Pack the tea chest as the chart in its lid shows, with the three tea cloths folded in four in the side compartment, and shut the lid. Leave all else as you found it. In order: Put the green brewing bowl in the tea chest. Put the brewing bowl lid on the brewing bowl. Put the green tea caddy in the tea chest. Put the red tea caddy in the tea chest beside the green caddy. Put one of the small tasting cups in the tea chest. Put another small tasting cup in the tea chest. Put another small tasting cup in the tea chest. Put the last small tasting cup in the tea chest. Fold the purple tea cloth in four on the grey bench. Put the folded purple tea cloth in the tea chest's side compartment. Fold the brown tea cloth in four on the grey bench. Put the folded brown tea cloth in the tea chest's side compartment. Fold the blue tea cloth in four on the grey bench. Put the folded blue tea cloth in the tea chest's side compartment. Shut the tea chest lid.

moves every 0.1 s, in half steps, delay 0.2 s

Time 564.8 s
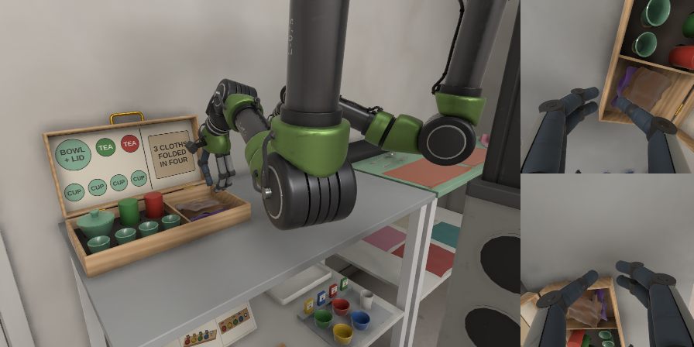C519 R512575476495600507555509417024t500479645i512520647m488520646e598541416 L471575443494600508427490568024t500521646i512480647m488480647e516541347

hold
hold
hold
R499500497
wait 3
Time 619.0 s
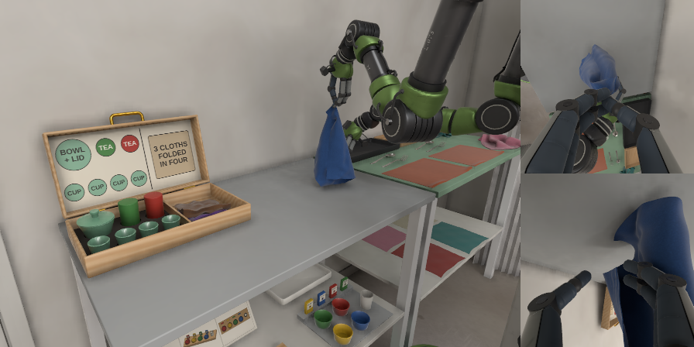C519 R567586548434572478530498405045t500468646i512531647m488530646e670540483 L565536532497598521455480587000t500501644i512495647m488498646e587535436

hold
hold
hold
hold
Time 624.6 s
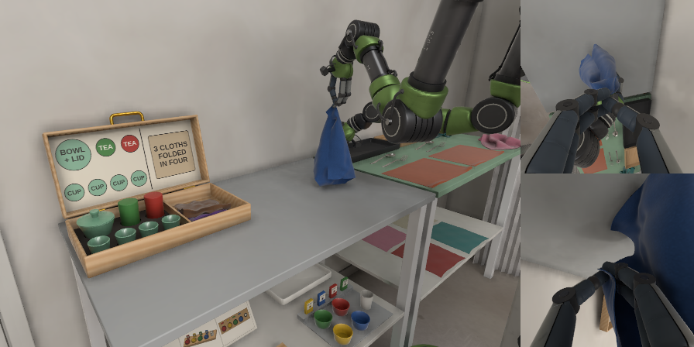C519 R560587544434572477530498405000t500495645i512502647m488504647e667540484 L565536532497598521455480587000t500501644i512495647m488498646e587535436

R525472538518494480500 L451502502497490501500
R528470542519492479500 L446502503497490501500
R526464541520492477500 L446502503497490501500
R524460537518492476500 L446502503496490502500
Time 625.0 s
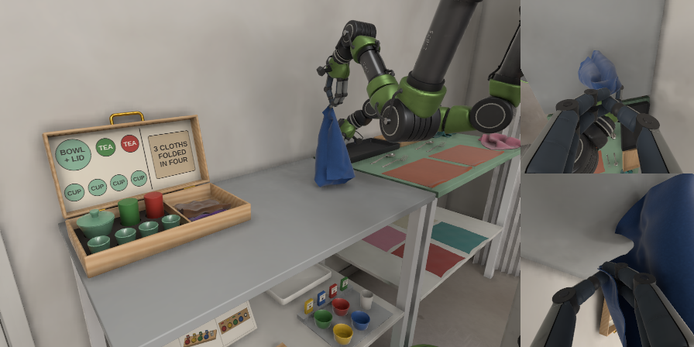C519 R563584548440578481532501405000t500495645i512502647m488504647e666539486 L559536533496598519452481586000t500501644i512495647m488498646e586534438

R520456535517492478500 L447502501496490502500
R517452533517492478500 L450502501496490502500
R513448532517492478500 L450500501497490501500
R509446527516492479500 L451502502497490501500
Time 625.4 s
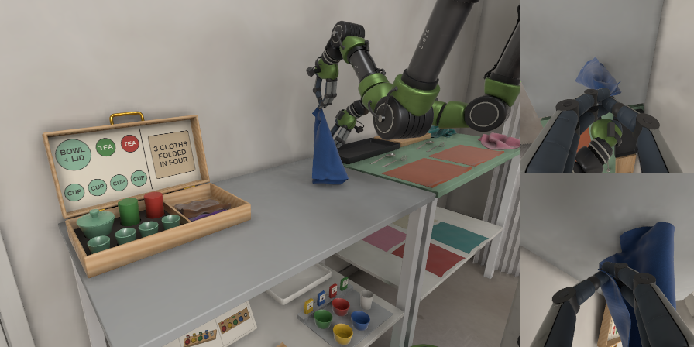C519 R566578555451586486537506407000t500495645i512501647m488504647e663538488 L551537533494598517447483583000t500501644i512495647m488498646e583533441

R504444524515492481500 L452502500497490501500
R501444520513492480500 L454502501497490501500
R498440518513492480500 L457500500497492501500
R496440517512492482500 L457500500497492501500
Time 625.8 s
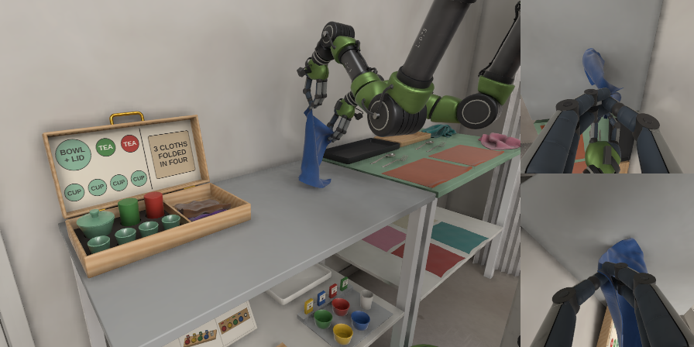C519 R568570560462592492542510410000t500495645i512501647m488504647e659537492 L543538534493599514443484581000t500501644i512495647m488498646e580532443

R493440514512492482500 L460500500497492501500
R490440512512492482500 L460500500497492501500
R486440510511492483500 L461500501497492501500
R483440508511492483500 L462502499498492499500
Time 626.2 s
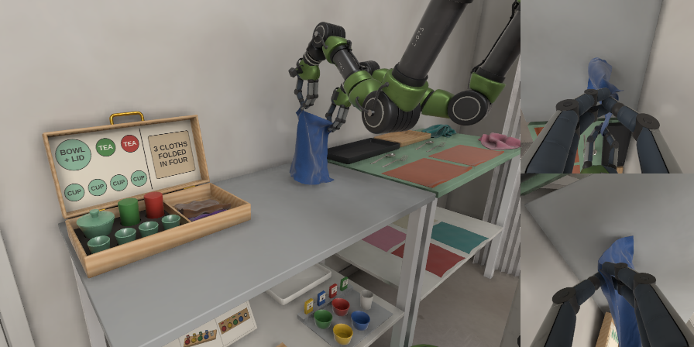C519 R568562563471596497546511412000t500495645i512501647m488504647e655535495 L536538534493599513440486579000t500501644i512495647m488498646e578531445

R482440505509494482500 L464500500498492499500
R479440503509494482500 L467500500498494499500
R477442502508494484500 L467500500498494499500
R477442502508494484500 L467502500497494501500
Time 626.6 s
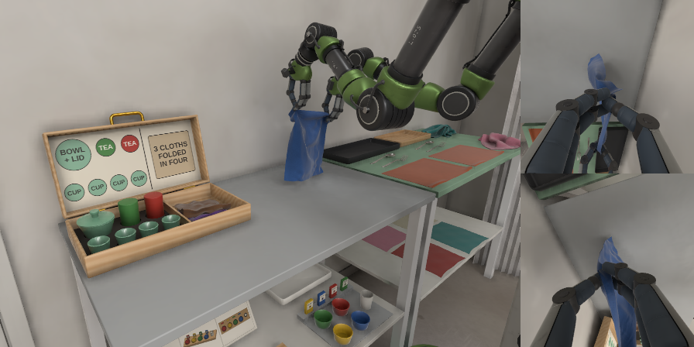C519 R565552565482598502552511415000t500495645i512501647m488504647e646531499 L529538535493599511436487576000t500501644i512495647m488498646e574529447

R476442501507494486500 L467500500497494501500
R477444502509494487500 L468500501497494501500
R483460501507496490500 L477498499
hold
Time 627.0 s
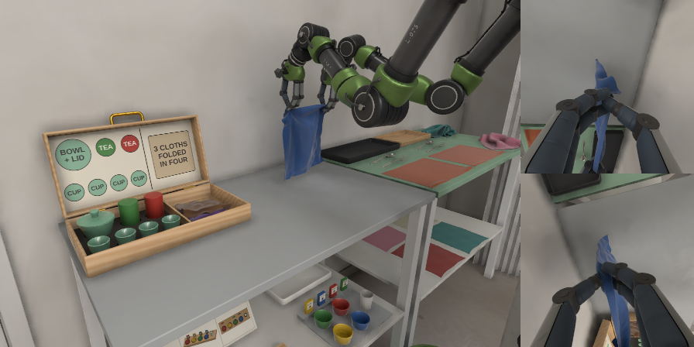C519 R561543565490599506555510417000t500495645i512501647m488504647e639527503 L524539535493599509434489574000t500501644i512495647m488498646e572527449

L497498498500498500500
hold
hold
hold
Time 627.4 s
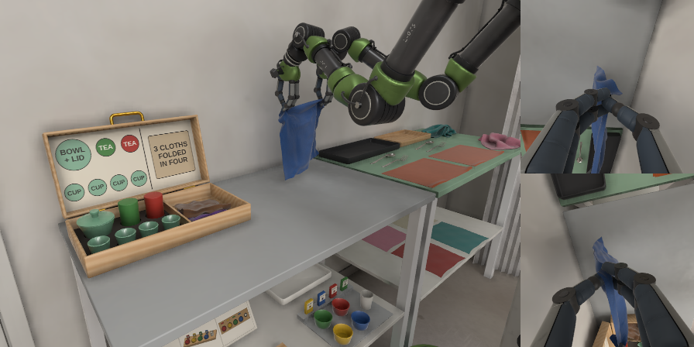C519 R559539566494599508557510418000t500495645i512501647m488504647e636525503 L521539535493599508432489573000t500501644i512495647m488498646e571527449

R503498499
hold
R504498501
L503498499
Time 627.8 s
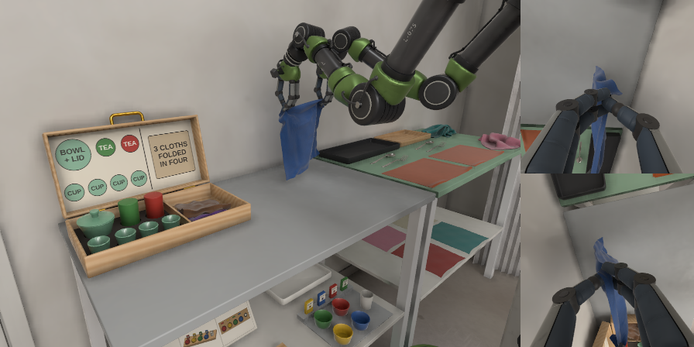C519 R559539566494599508557510418000t500495645i512501647m488504647e636525503 L521539535493599508432489573000t500501644i512495647m488498646e571527449

hold
hold
hold
hold
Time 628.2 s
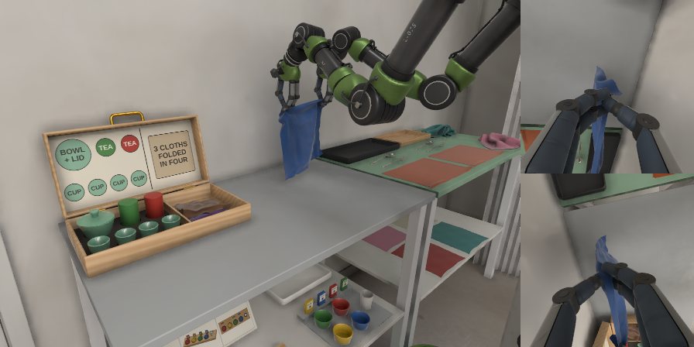C519 R559539566494599508557510418000t500495645i512501647m488504647e636525503 L522539535493599508432489573000t500501644i512495647m488498646e571527449

hold
hold
hold
hold
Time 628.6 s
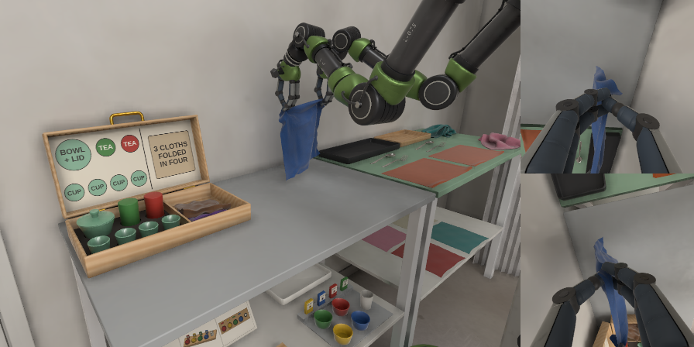C519 R559539566494599508557510418000t500495645i512501647m488504647e636525503 L522539535493599508432489573000t500501644i512495647m488498646e571527450

hold
hold
hold
hold
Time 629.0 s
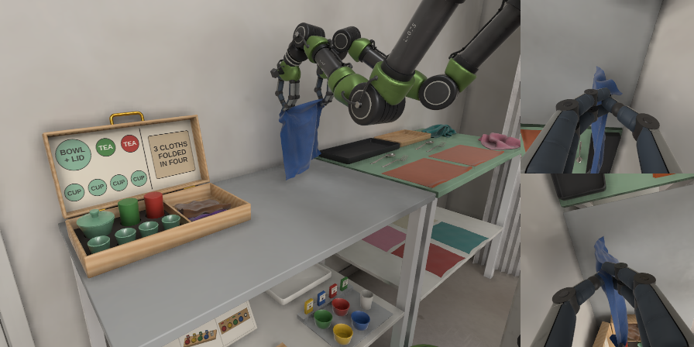C519 R559539566494599508557510418000t500495645i512501647m488504647e636525503 L522539535493599508432489573000t500501644i512495647m488498646e571527450

hold
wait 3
R494512506500498500500 L494504506
R486528515 L487508516500502500500
R479540522500496500500 L481514521
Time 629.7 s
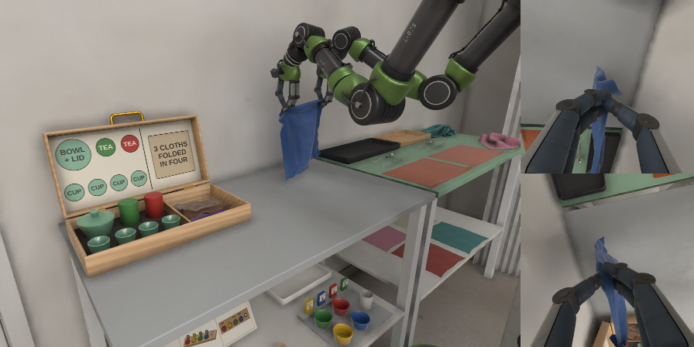C519 R559539566494599508557510418000t500495645i512501647m488504647e636525503 L522539535493599508432489573000t500501644i512495647m488498646e571527450

R478546524 L480518523
R481550519502496501500 L485524519500502500500
R487554513 L489526514
R495554504 L497534505
